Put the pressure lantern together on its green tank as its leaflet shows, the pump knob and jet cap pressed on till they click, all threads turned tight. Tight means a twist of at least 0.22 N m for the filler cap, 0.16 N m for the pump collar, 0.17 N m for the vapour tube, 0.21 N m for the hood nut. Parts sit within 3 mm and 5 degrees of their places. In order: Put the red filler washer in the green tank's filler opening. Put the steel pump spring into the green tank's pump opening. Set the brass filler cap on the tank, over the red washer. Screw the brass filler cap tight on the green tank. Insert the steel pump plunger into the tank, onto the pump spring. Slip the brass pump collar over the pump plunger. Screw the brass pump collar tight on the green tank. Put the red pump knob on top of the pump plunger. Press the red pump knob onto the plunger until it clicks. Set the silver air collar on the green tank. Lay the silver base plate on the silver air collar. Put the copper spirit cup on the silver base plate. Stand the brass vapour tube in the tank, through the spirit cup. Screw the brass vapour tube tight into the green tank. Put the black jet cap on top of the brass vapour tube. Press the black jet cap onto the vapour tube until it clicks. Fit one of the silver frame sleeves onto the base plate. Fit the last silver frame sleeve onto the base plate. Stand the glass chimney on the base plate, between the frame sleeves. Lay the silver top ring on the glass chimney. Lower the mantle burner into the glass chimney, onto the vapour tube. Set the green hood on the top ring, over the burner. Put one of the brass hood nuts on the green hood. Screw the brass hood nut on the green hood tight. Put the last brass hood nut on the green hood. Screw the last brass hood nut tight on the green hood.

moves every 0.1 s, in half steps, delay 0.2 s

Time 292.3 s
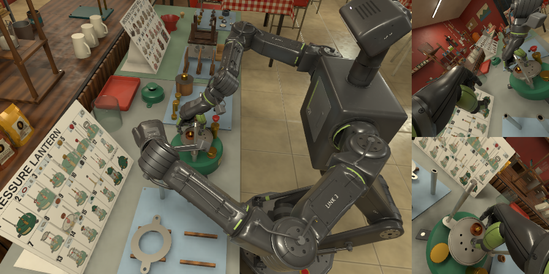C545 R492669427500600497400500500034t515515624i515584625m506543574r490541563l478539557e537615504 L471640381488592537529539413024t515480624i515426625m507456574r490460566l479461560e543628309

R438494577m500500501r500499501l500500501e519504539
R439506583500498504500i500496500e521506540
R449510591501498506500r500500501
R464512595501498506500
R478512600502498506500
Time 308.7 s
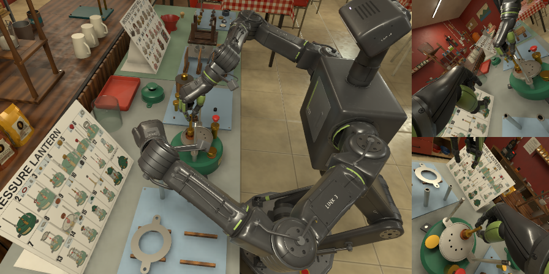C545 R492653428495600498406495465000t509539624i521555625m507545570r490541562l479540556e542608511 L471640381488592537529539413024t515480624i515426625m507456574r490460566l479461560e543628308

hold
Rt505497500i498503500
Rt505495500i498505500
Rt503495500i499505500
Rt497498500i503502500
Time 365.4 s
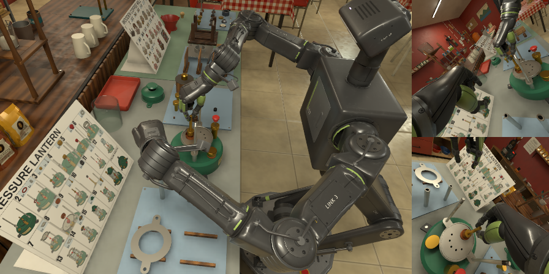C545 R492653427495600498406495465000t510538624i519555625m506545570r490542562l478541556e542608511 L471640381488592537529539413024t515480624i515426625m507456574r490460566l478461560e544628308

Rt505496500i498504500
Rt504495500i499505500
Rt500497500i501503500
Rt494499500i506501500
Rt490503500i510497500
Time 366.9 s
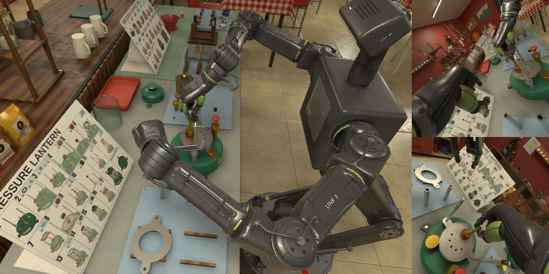C545 R492653427495600498406495465000t508540624i522553625m506545570r490542562l478541556e542608511 L471640381488592537529539413024t515480624i515426625m507456574r490460566l479461560e544628308

Rt511509497
Ri498491496
hold
hold
Rt506497500i498502500
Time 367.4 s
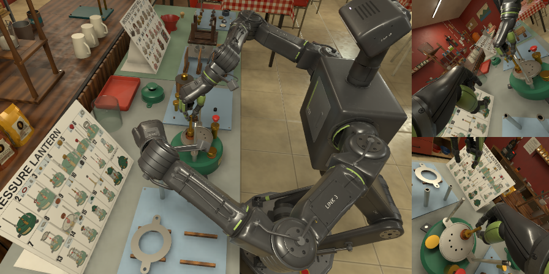C545 R492653427495600498406495465000t510538624i518555625m506545570r490542562l478541556e542608511 L471640381488592537529539413024t515480624i515426625m507456574r490460566l479461560e543628308

Rt506494500i498505500
Rt504495500
Rt496497500i503502500
Rt491501500i508499500
Rt489505500i510496500
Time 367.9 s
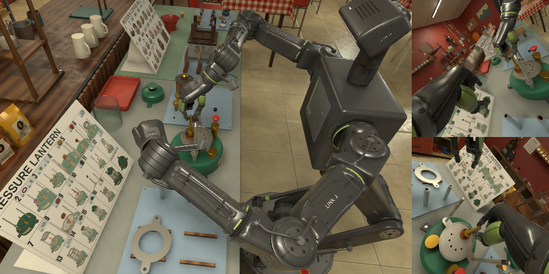C545 R492653428495600498406495466004t517533624i516560625m506545570r490542562l478541556e542608511 L471639381488592537529539413024t515480624i515426625m507456574r490460566l478461560e543628308

Rt492507500i507494500
Rt499508499i501493499
Rt506509499i496491498
Rt509510498i495490497
Rt510505499i497494498
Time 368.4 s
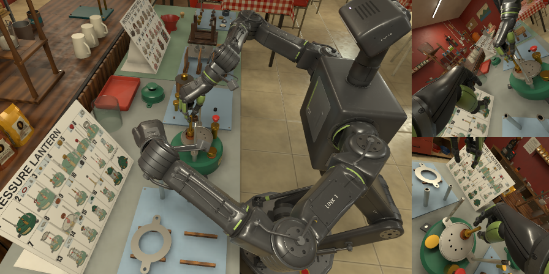C545 R492653428495600498406495466000t505538624i527556626m506545570r490542562l478541556e542608511 L471640381488592537529539413024t515480624i515426625m507456574r490460566l479461560e544628308

Rt509505499i497494498
Rt509506498i497494497
Rt510507498i497493497
Rt510508497i497492496
hold
Rt510509497i497491496
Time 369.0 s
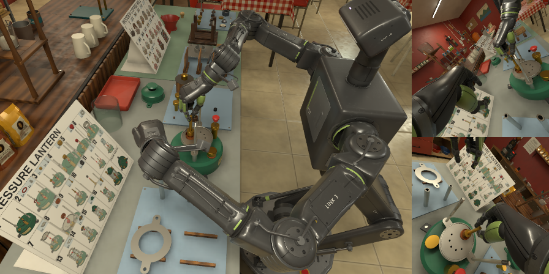C545 R492653428495600498406495465000t508540624i522554626m506545570r490542562l478541556e542608511 L471640381488592537529539413024t515480624i515426625m507456574r490460566l479461560e544628308

hold
Rt510510496
Rt507498500i499501500
Rt505496500i499504500
Rt504495500i499505500
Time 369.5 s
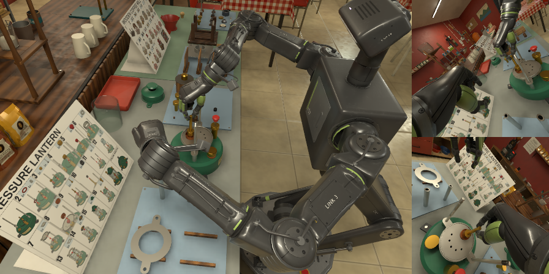C545 R492653428495600498406495465000t512538624i516556625m506545570r490542562l478541556e542608511 L471640381488592537529539413024t515480624i515426625m507456574r490460566l479461560e543628308

Rt499497500i502503500
Rt493499500i507500500
Rt489503500i510497500
Rt490506500i509495500
Rt496507500i504494500
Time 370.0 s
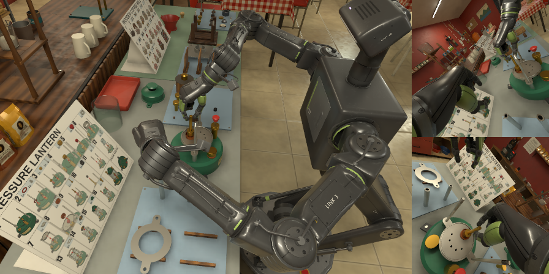C545 R492653428495600498406495466005t515533624i517561626m506545570r490542562l478541556e542608511 L471639381488592537529539413024t515480624i515426625m507456574r490460566l479461560e544628308

Rt504509499i498492498
Rt508510499i494489497
Rt510506499i495492497
Ri497494498
hold
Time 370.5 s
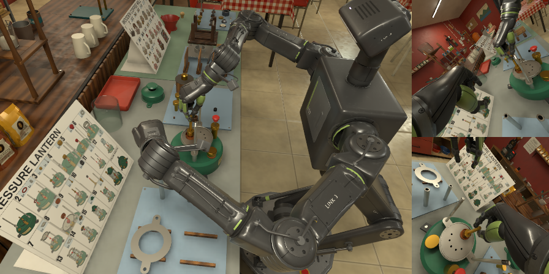C545 R492653428495600498406495466000t507541624i525552625m506545570r490542562l478541556e542608511 L471640381488592537529539413024t515480624i515426625m507456574r490460566l479461560e543628308

Rt509507498i497494497
Rt510507497i497493496
Rt510508497i496492496
Rt510509497
Rt510510497
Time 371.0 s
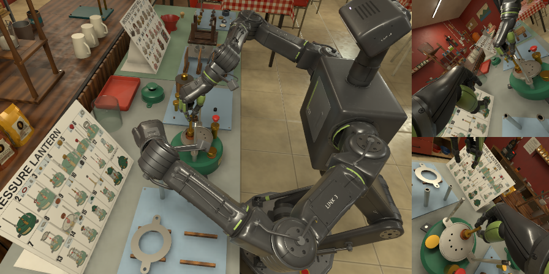C545 R492653427495600498406495465000t509539624i521554625m506545570r490542562l478541556e542608511 L471640381488592537529539413024t515480624i515426625m507456574r490460566l479461560e544628308

hold
Rt506499500i498501500
Rt506497500i499503500
Rt505495500i499505500
Rt500496500
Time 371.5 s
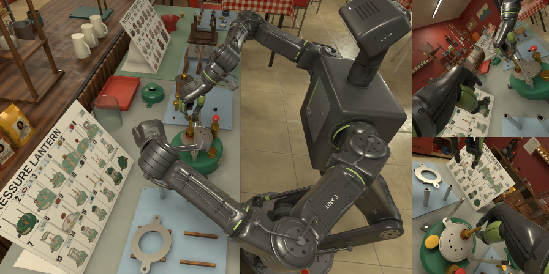C545 R492653428495600498406495465000t512537624i517556625m506545570r490542562l478541556e542608511 L471640381488592537529539413024t515480624i515426625m507456574r490460566l478461560e543628308

Rt494498500i504501500
Rt490502500i509498500
Rt489506500i510495500
Rt494507500i506494500
Rt501508499i500493499
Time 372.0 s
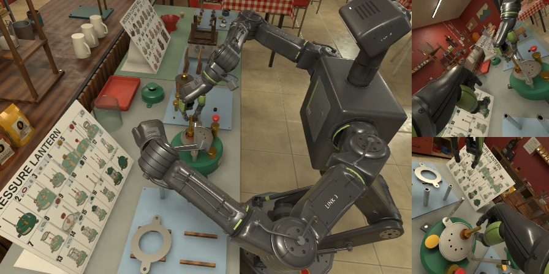C545 R492653428495600498406495466005t511532624i521560626m506545570r490542562l478541556e542608511 L471639381488592537529539413024t515480624i515426625m507456574r490460566l479461560e543628308

Rt507510498i496490497
Rt509510498i495489497
Rt509505499i496494498
hold
Rt509506498i497494497
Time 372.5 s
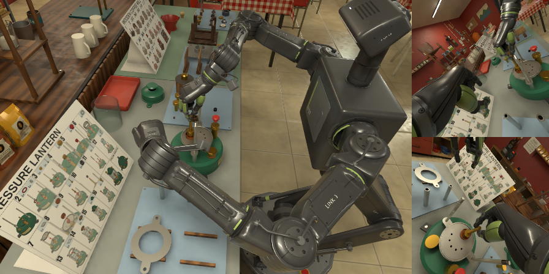C545 R492653428495600498406495466000t507541624i525552625m506545570r490542562l478541556e542608511 L471640381488592537529539413024t515480624i515426625m507456574r490460566l479461560e543628308

Rt510507498i497493497
Rt510508497i497493496
Rt510509497i497492496
Rt511509496
hold
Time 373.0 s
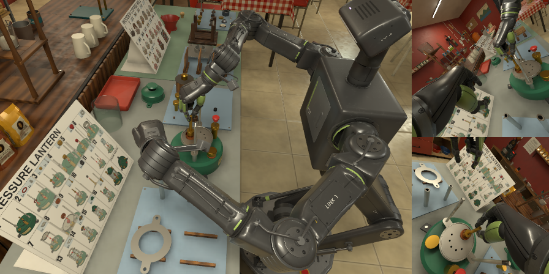C545 R492653427495600498406495465000t509539624i520555626m506545570r490542562l478541556e542608511 L471640381488592537529539413024t515480624i515426625m507456574r490460566l479461560e544628308

Rt510511496
Rt505498500i498502500
Rt505495500i498505500
Rt504495500
Rt498497500i503503500
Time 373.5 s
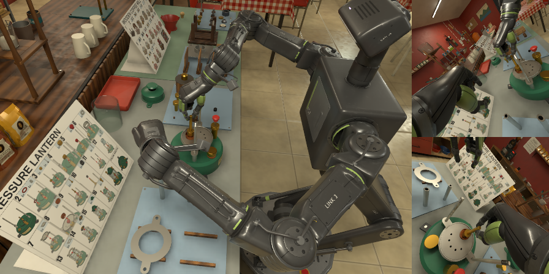C545 R492653428495600498406495466000t513537624i517556625m506545570r490542562l478541556e542608511 L471640381488592537529539413024t515480624i515426625m507456574r490460566l479461560e543628308

Rt491500500i507500500
Rt489504500i510496500
Rt490506500i508495500
Rt498507500i503493499
Rt505509499i497491498
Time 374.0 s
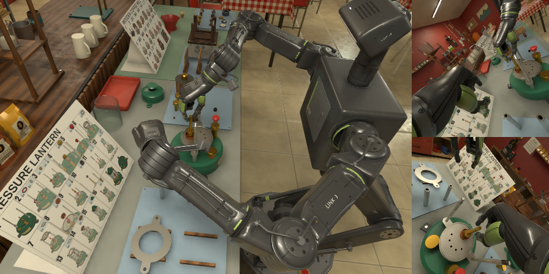C545 R492653428495600498406495465004t509534624i523560625m506545570r490542562l478541556e542608511 L471640381488592537529539413024t515480624i515426625m507456574r490460566l479461560e543628308

Rt510510498i495489497
Rt510506499i496493498
Ri497494498
Ri497494498
Rt509507498
